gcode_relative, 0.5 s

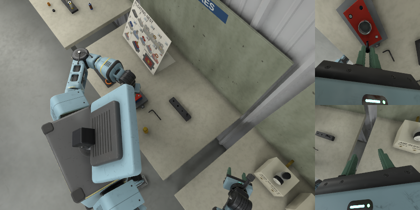R 530 -415 276, 52 38 -76, 59 -81 0, 58. L 334 270 128, 0 -1 -100, 77 -63 0, 12. Base. Camera 210 -311 1390, 16 33 -93, 85 -53 -4

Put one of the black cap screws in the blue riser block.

T2 G91 G1 X0.3 Y-0.2 Z-31.6 A0.0 B0.0 C0.0 S6.3
